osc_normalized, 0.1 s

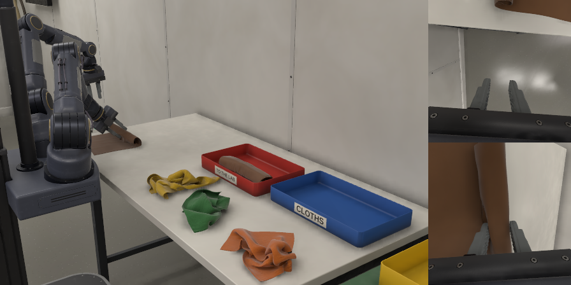R 417 263 839, 71 0 -71, 71 0 71, 33. L 413 526 942, 10 1 -100, -100 0 -10, 30. Base. Camera -380 -1702 1504, 51 79 -33, 84 -55 -2

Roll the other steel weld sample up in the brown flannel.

[-0.006, -0.001, -0.015, 0.000, -0.104, -0.005, 0.51, 0.000, 0.000, 0.000, 0.000, 0.000, 0.000, 0.45, 0.000, 0.000, 0.000]
